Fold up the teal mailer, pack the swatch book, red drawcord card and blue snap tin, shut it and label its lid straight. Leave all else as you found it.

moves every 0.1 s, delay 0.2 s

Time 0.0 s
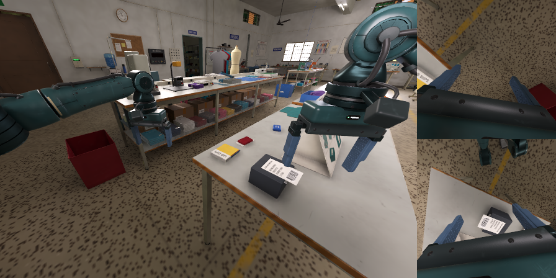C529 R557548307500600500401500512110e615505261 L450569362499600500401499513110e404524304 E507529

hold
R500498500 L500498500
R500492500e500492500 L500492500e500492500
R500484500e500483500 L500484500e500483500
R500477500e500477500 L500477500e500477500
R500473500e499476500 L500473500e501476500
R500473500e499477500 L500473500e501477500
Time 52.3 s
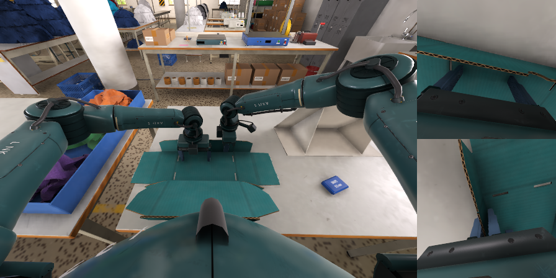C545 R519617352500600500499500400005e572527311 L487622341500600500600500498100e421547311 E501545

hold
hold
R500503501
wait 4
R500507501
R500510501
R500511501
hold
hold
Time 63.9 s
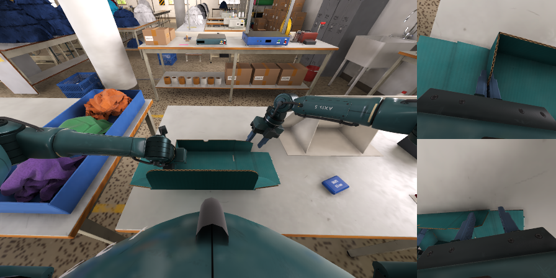C545 R548613350469595500595531499052e608536294 L467618337501588548600500499003e396549298 E501545

R455502479
R450501497
R457501516
R473501524
R499501506
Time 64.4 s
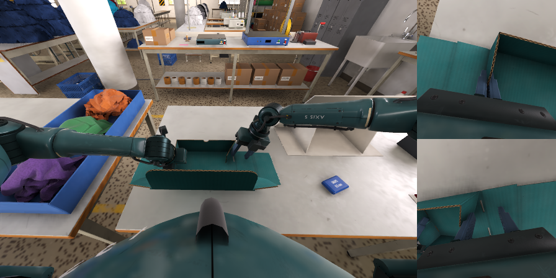C545 R529614341469595500595531499052e604534298 L467618337501588548600500498003e396549298 E501545

R522501481
R538500469500500501500e540493471
R542500469500500502500e542494465
R543500468500500503500e540497461
R542500466e538501457
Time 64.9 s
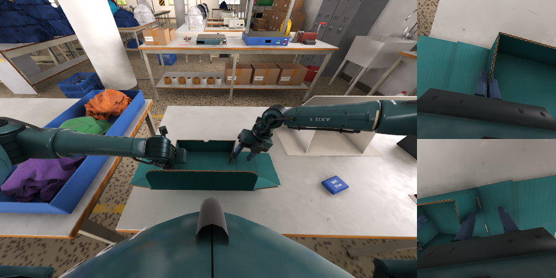C545 R536614336468595500595532499052e606535296 L467619337501588548600500499003e396550298 E501545

R540499465499500503500e536503453 Le503503501
R538499464499500503500
R532500460499500502500
R520501456499500501500
R499502455499500502500
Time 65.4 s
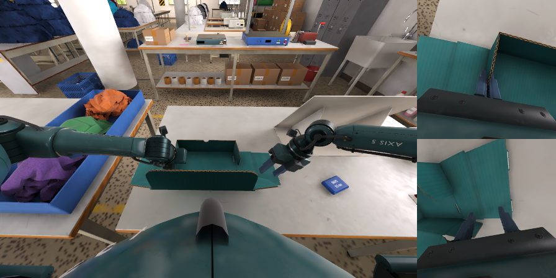C545 R557613318463593501593537499052e626535272 L467618337501588548600500499003e396549298 E501545

R481503461499500502500
R471503486499500498500
R470503515499499493500e481491550
R478502538500499493500e475489555
R487501548500500496500e477492543
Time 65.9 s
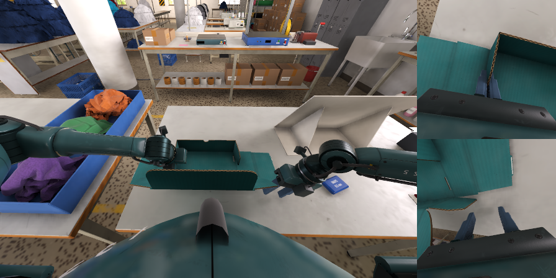C545 R552613302464593500593536499052e631537260 L467618337501588548600500499003e396549298 E501545

R482500548e473497540
R469500540e469498541
R456500523e466498539
R451500505
R458501485
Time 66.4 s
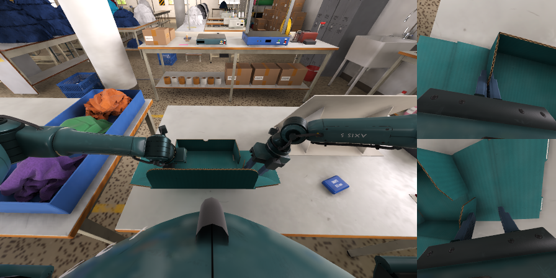C545 R539613322469595500595531499051e617534285 L467618337500588548600500500003e396549298 E501545

R473500478
R500501496
R524501520
R542499525
R549496517500500499500
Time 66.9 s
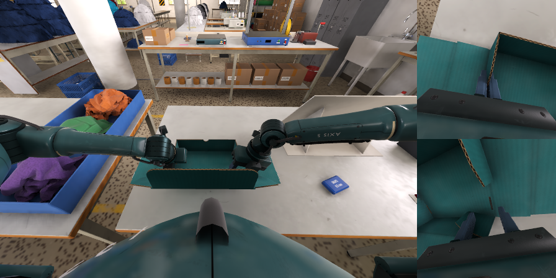C545 R527613319469595500595531499052e608533294 L467618338500588548600500499003e397548298 E501545

R552493514500500496500
R550491517500500491500e514491483
R545491522499500486500e500486498
R537492525499500484500
R522496517499500489500
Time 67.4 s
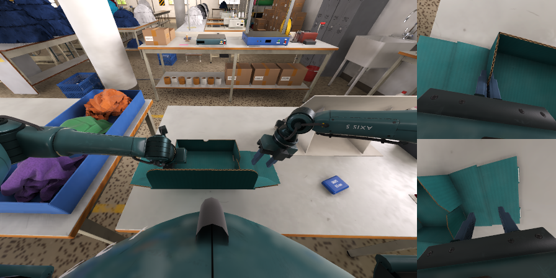C545 R552610329477597501597523499052e619532283 L467618338500588548600500499003e396549298 E501545

R508499507500500495500
hold
hold
R499520501500500498528
R498538501500500497500
